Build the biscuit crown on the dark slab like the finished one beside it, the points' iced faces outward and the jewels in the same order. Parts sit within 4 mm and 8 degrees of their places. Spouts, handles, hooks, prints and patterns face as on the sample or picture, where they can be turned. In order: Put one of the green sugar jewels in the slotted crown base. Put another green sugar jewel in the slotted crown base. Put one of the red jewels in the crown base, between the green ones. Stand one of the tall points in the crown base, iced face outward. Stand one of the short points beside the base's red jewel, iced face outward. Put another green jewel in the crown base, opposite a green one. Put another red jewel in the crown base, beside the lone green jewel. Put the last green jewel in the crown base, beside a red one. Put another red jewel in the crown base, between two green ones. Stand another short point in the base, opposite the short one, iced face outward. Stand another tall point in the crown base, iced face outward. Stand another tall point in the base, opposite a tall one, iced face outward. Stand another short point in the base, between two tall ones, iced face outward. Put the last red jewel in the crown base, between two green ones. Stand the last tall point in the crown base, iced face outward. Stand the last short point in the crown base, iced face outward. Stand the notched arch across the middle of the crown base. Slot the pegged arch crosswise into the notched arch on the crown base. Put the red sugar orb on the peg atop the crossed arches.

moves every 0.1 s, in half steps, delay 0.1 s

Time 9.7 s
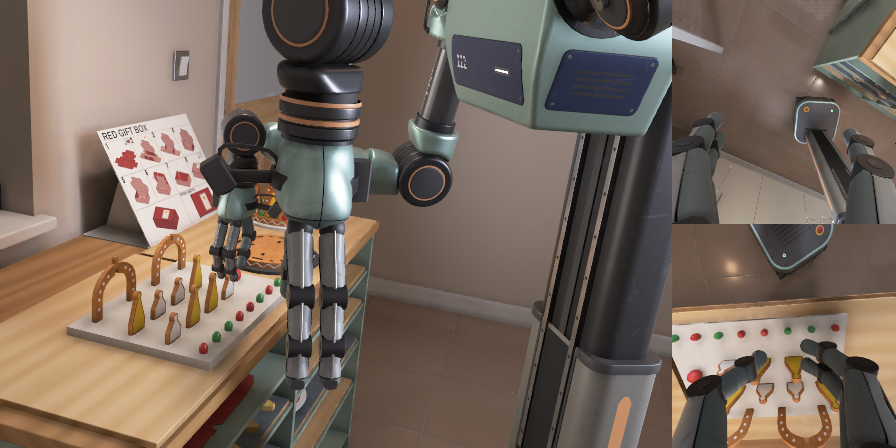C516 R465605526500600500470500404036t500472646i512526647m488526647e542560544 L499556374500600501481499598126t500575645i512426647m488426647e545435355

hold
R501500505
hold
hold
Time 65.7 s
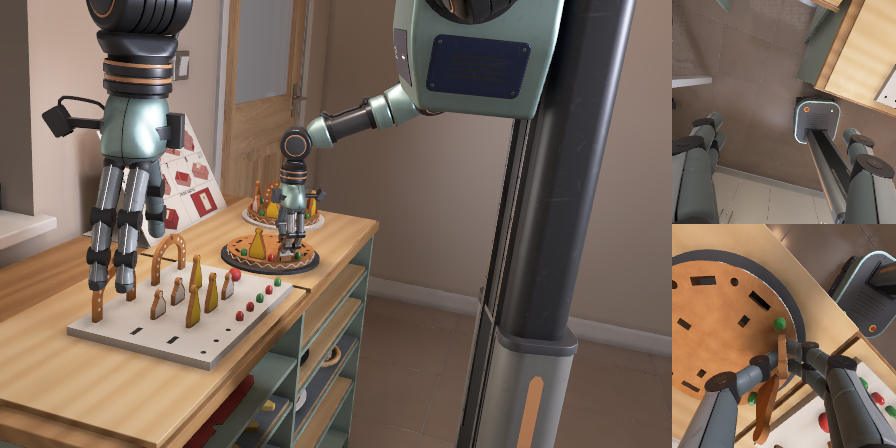C516 R483624617500600498548498412003t500488645i512509646m488509646e553528615 L457556407500600500501500600126t500575645i512426647m488426647e498435379

R502506499
R502502499
hold
hold
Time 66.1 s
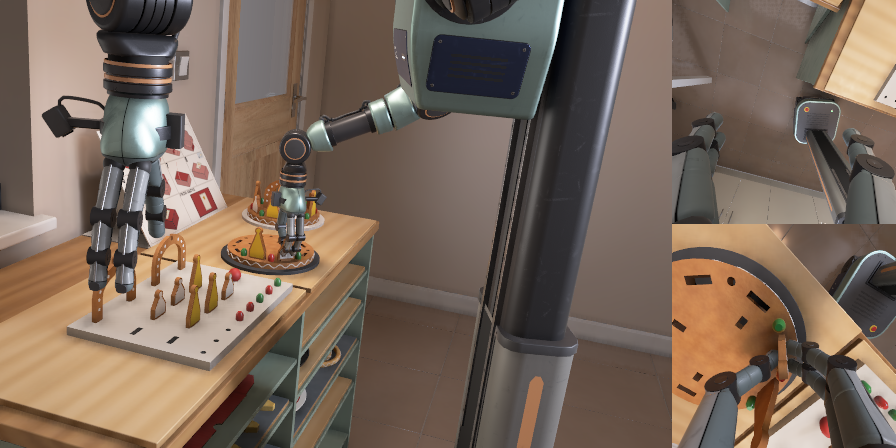C516 R483626617500600498548498412003t500488645i512509646m488509646e553529614 L457556407500600500501500600126t500575645i512426647m488426647e498435379

Rt500506498i500496498m500495498
R502500499t500499500i500499500m500499500
Rt500498500i500502500m500502500
Rt500497500i500503500m500503500
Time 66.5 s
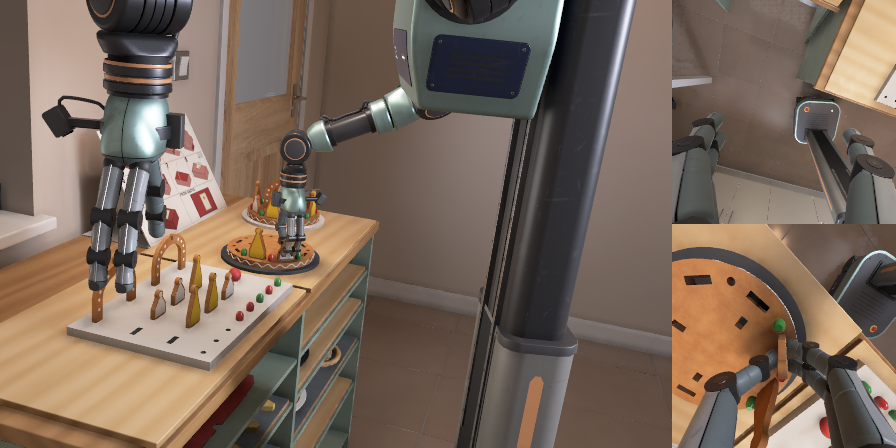C516 R483626617500600498548498412005t500487645i512509647m488509647e554529614 L457556407500600500501500600126t500575645i512426647m488426647e498435379

Rt500497500i500504500m500504500
R502496499t500493500i500509500m500509500
R502488499t500487500i500514500m500515500
R501476497500502500500t500490500i500513500
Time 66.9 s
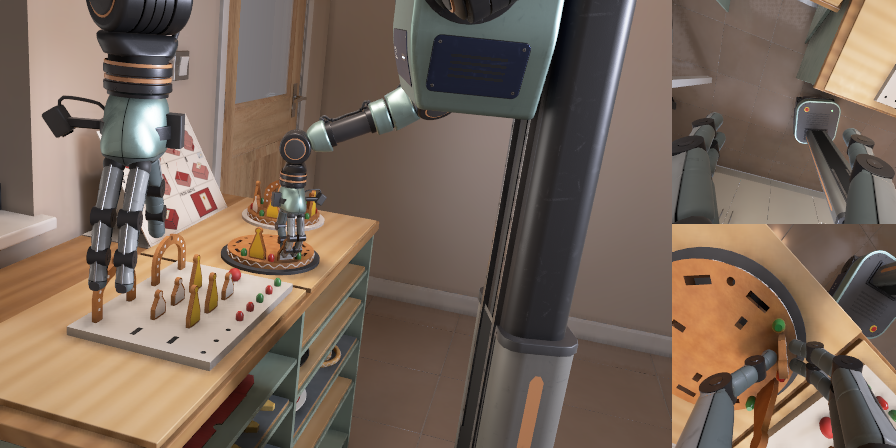C516 R483626617500600498548498412016t500482645i512515647m488515647e554530613 L457556407500600500501500600126t500575645i512426647m488426647e498435379

R500456489500510500500
R501438480500518500500
R501422468500526500500t500499500
R501418457500534500500
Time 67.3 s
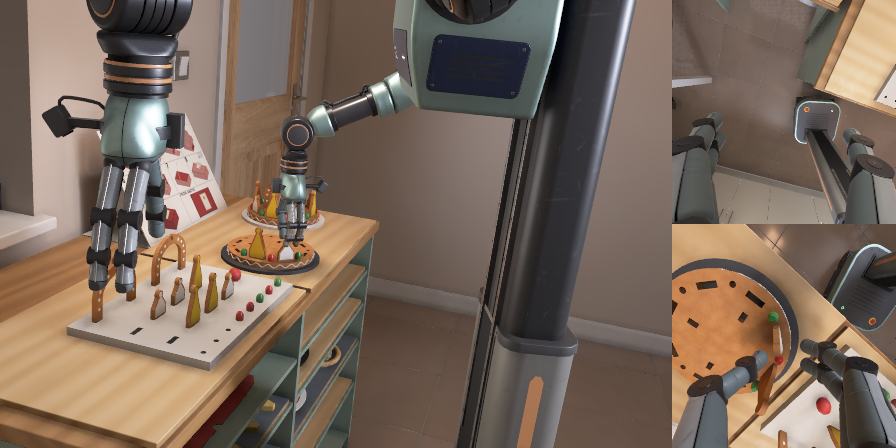C516 R483616614499600498540499408035t500474645i512526647m488526647e553521619 L457556407500600500501500600126t500575645i512426647m488426647e498435379

R501428440501538497500
R502446431501540497500
R501476429500538500500
R501502434500534500500
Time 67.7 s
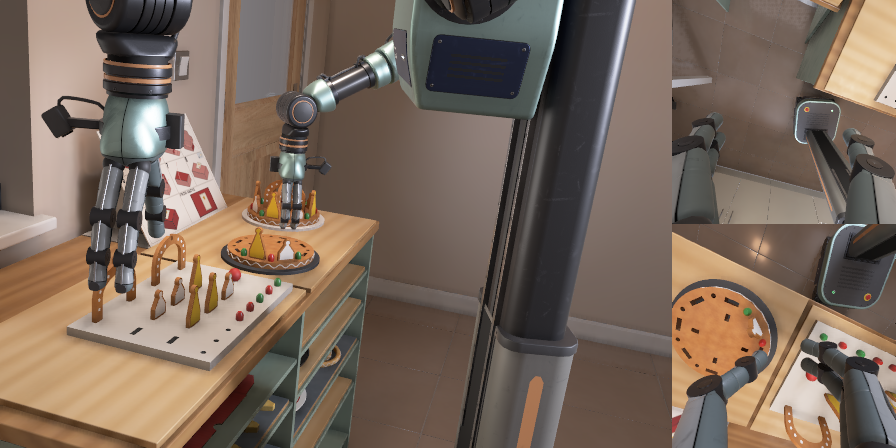C516 R483603602500600499515499401036t500473645i512526647m488526647e548506627 L457556407500600500501500600126t500575645i512426647m488426647e498435379

R500526438500534500500
R499544447500534500500
R500560455502534499500
R499570458502532499500
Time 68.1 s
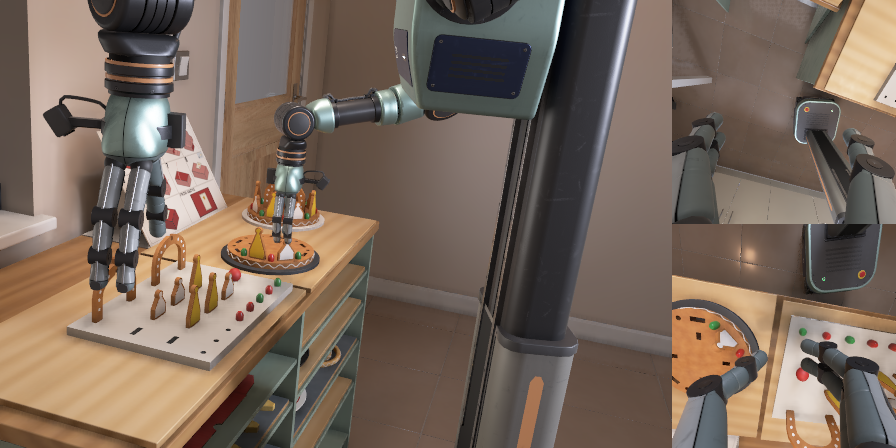C516 R482610590500600499491499400036t500473645i512526647m488526647e557529613 L457556407500600500501500600126t500575645i512426647m488426647e498435379

R499572462500530500500
R500558472500522500500
R503538484501512502500
R504518494501506502500
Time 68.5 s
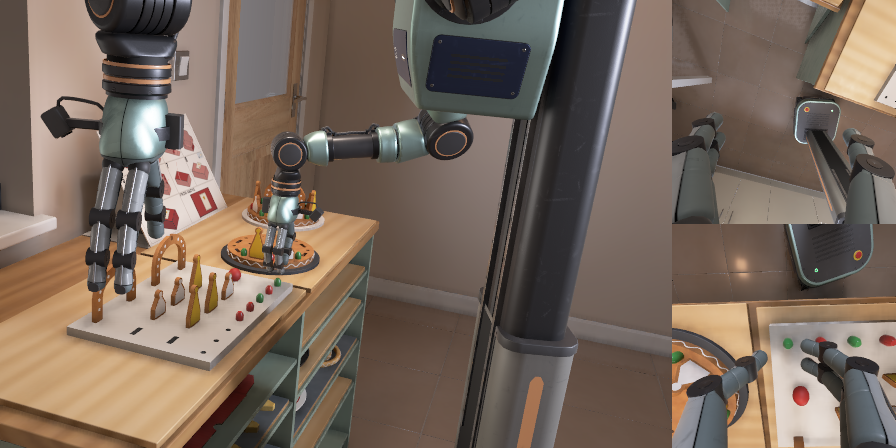C516 R482623583500600500472500404036t500473645i512526647m488526647e559546593 L457556407500600500501500600126t500575645i512426647m488426647e498435379

R504508499
hold
hold
hold
R501508502t500504500i500496500m500496500
